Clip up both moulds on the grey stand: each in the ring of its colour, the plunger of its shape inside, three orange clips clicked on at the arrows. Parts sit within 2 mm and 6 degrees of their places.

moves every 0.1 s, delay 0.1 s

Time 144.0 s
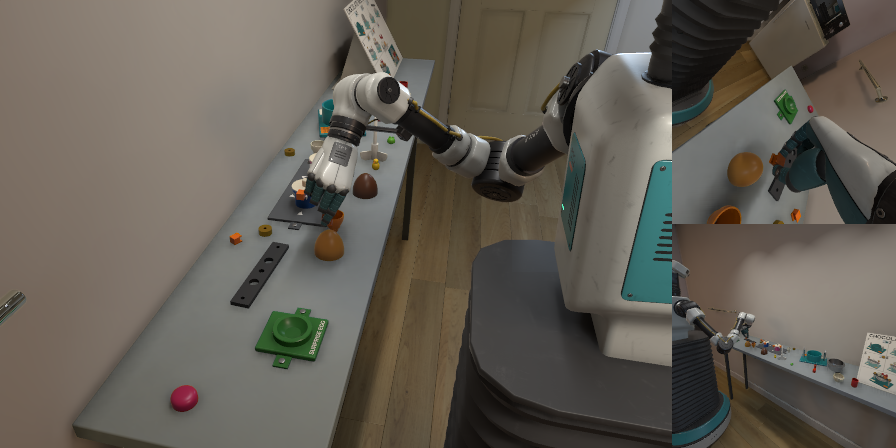C533 R492629454469595504487500401003t515535624i516560625m507545563r490543555l478542551e577618475

R487495535500510500500
R483494543500514500500
R480493547500516501500
R480494548500516501500
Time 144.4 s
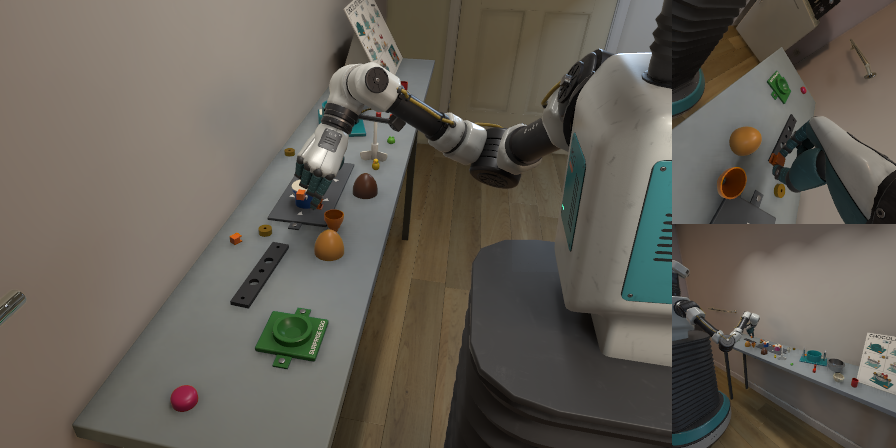C533 R485628471470595508471499404003t515535624i516560625m507545563r490543555l478542551e575612480

R479495550500516501500
R479497550501517501500
R479499551501517501500
R480503550501517500500
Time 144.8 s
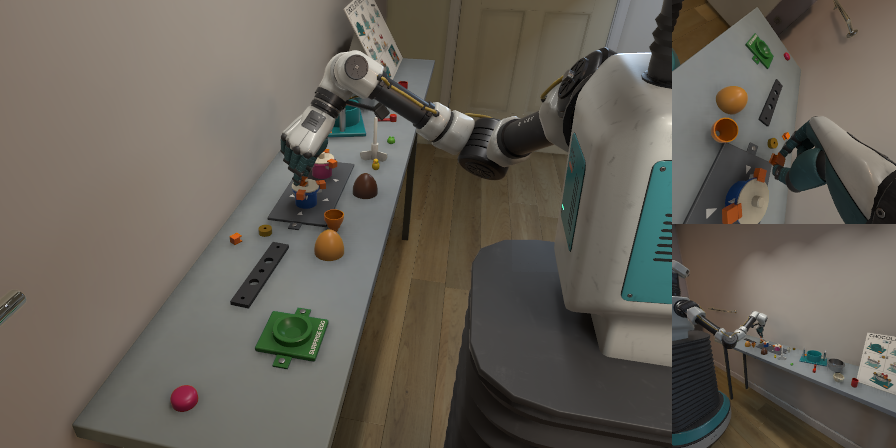C533 R477627492472595515450499414003t515535624i516560625m507545563r490543555l478542551e569609481

R482511546501516500500
R485519539501515501500
R492523524501512501500
R498522509501509501500
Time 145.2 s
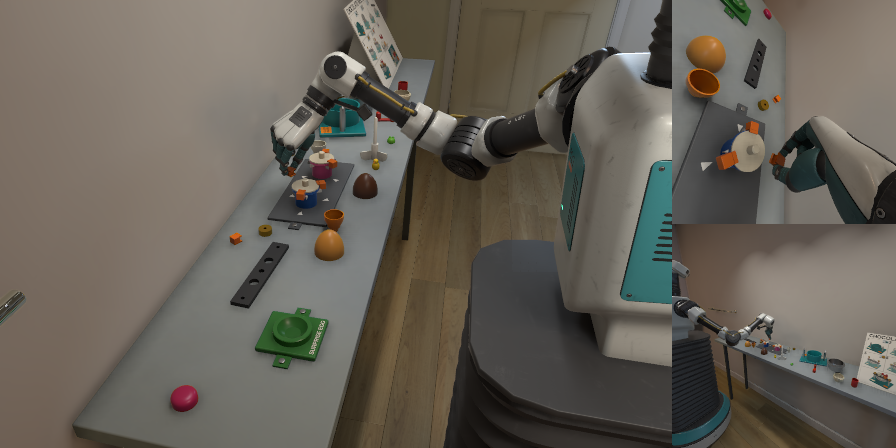C533 R471634509476595520433499426003t515535624i516560625m507545563r490543555l478542551e562609479

R502514500501505500500
hold
R501499498500501500500
Rt503515495
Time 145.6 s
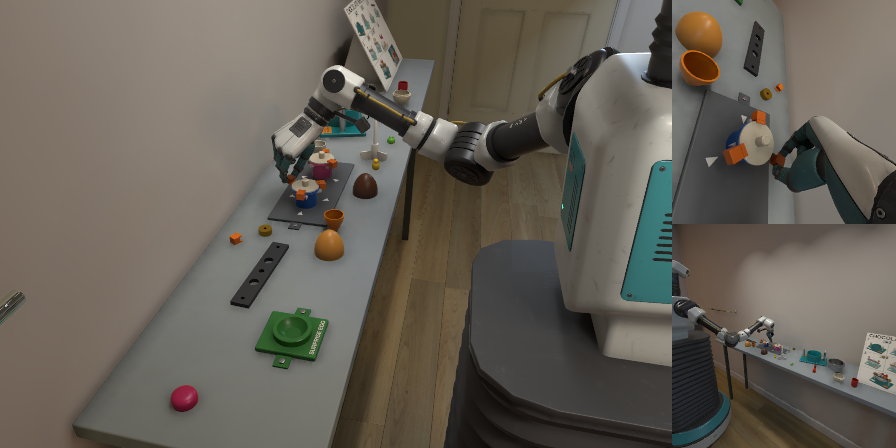C533 R472638509477595522430499429003t515535624i516560625m507545563r490543555l478542551e563611478

hold
R501498498
R503498496500499501500
R505498495
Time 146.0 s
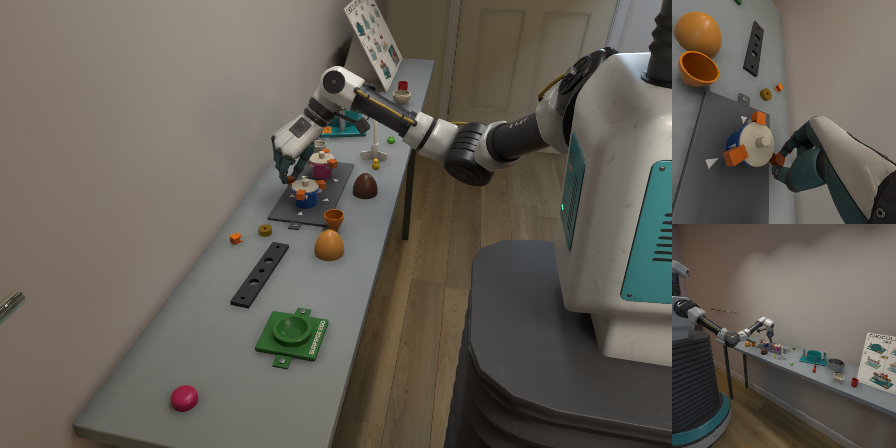C533 R472638508476595521430498429003t516535624i516560625m507545563r490543555l478542551e564611478

R505497495
R505498495
R504498495
R504498495
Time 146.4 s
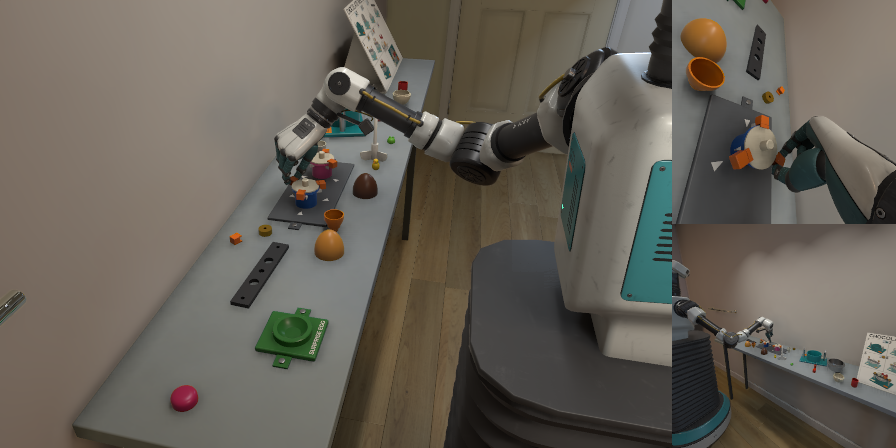C533 R473638507476595521430498428003t516535624i516560625m507545563r490543555l478542551e567611479

R503498496
R503498497
R502498497
hold
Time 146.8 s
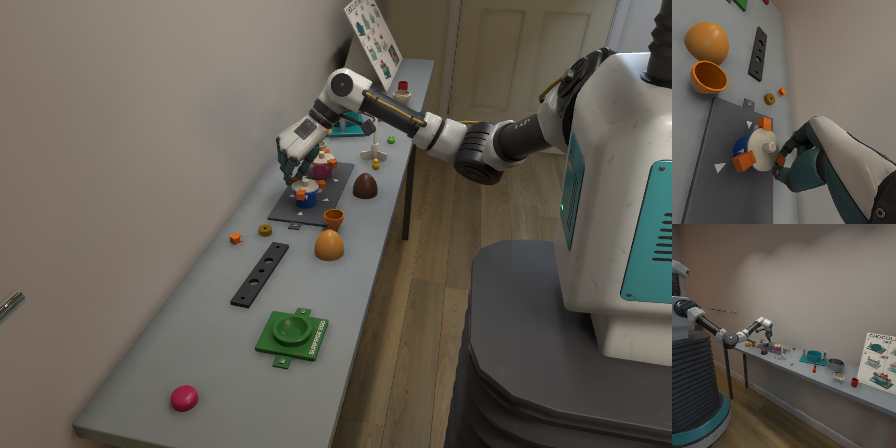C533 R474638506476595521430498428003t515535624i516560625m507545563r490543555l478542551e569611479

hold
Rt501507498i501493498
Rt501500500i500499500
Rt500498500i500502500
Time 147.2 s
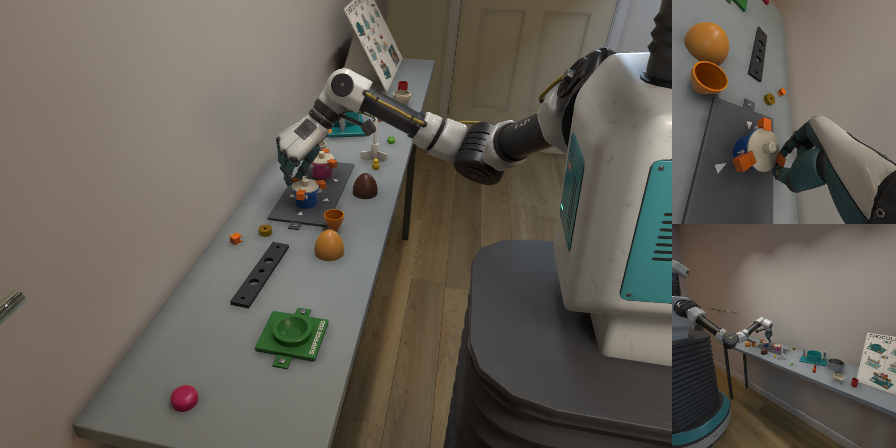C533 R474638506476595521430498428004t515534625i515561626m507545563r490543555l478542551e569611479

Rt501496500i500504500
Rt501493500i500507500m500500502r500499502l500499501
Rt500493500m500501504r500496504l501497503
Rt500496500i500503500m500499504r500499505l501498505
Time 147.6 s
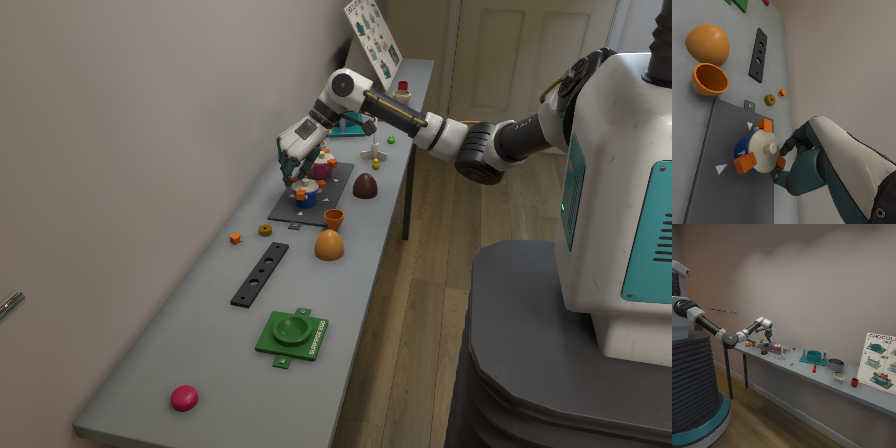C533 R474638506476595521430498428015t515527625i515567626m507545565r490542558l478540552e569611479

Rm499500506r500499503
Rr500501504
Rr500500504l500500502
R498498502498500497500m500500502
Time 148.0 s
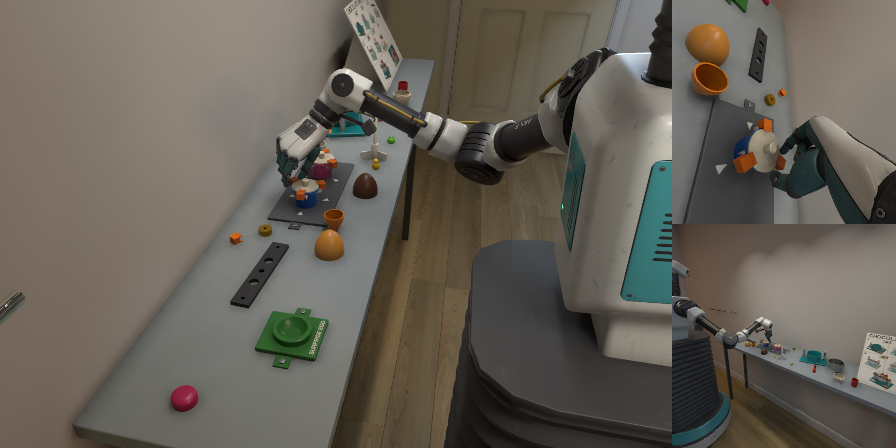C533 R474638506476595521430498428016t515525625i516568626m506545570r490541563l478539556e569611479

R494498507493500492500m500500502r500500502l500500502
R491497510489500488500r500500502
R490497511488500486500m500500502r500499501l501500502
R494497510489499486500r500499501
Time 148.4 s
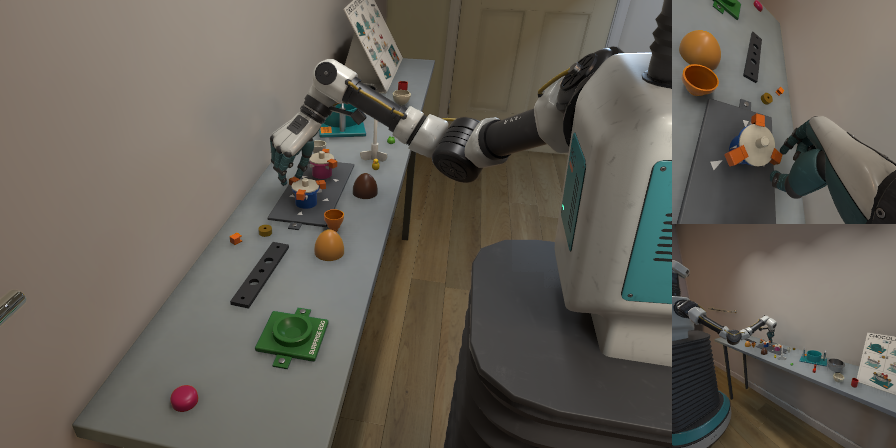C533 R471638510489599508430499429016t515525625i516568626m506545572r490541565l478539558e552606477

R501498510490499488500m500499501
R507498510491500489500m500499501
R509498506494500492500
R508497500
